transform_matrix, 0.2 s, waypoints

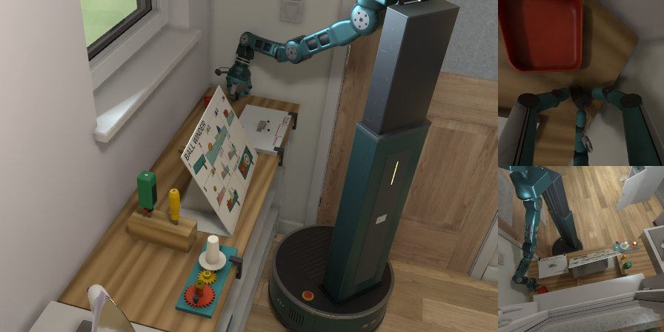R 606 173 831, 26 -3 -97, 63 -75 19, 40, tips 0 -29 152, 25 14 152, -24 14 152. Base. Camera -1082 1185 1927, 67 -44 -60, -51 -86 6
matrix: 0.736 0.627 0.255 0.606 0.655 -0.755 -0.033 0.173 0.172 0.192 -0.966 0.831; gripper: 0.040; thumb: 0.000 -0.029 0.152; index: 0.025 0.014 0.152; middle: -0.024 0.014 0.152
base: 0.000 0.000 0.000

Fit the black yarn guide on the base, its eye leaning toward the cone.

matrix: 0.736 0.627 0.256 0.606 0.655 -0.755 -0.032 0.173 0.173 0.192 -0.966 0.830; thumb: 0.000 -0.028 0.153; middle: -0.025 0.014 0.153
